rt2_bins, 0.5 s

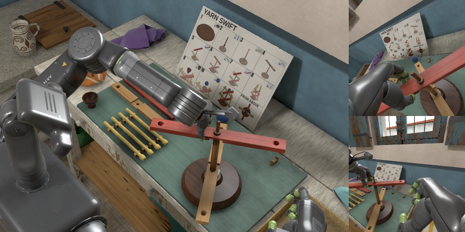R 384 -387 325, 13 70 -71, 94 14 31, 33, tips 15 13 110, 15 80 110, 7 43 74, -10 40 66, -21 39 60. L 476 -76 261, 5 -5 -100, -83 -56 -2, 30, tips 15 -24 124, 24 -69 126, 7 -69 125, -10 -42 56, -22 -42 51. Base. Camera -108 -576 1119, 48 50 -72, 73 -69 0

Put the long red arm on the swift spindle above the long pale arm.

0 128 128 128 128 128 128 166 128 128 128 128 128 128 128 128 128 128 128 128 128 128 128 129 128 52 128 128 128 214 128 128 128 128 128 128 128 128 128 128 128 128 128 128 128 128 128 128
